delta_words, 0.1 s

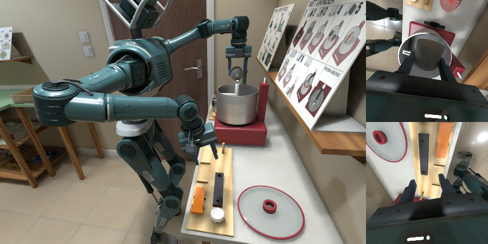R 46 404 515, 26 95 15, -96 27 -4, 56. L 243 228 925, -1 100 0, 98 1 -20, 57. Base. Camera 551, -3 45 89, 100 7 0

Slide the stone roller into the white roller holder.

R left 21 down 44 near 41 tipnear 4 cw 10 tipleft 10 L right 2 down 6 near 2 tipaway 0 close 10 B500500500
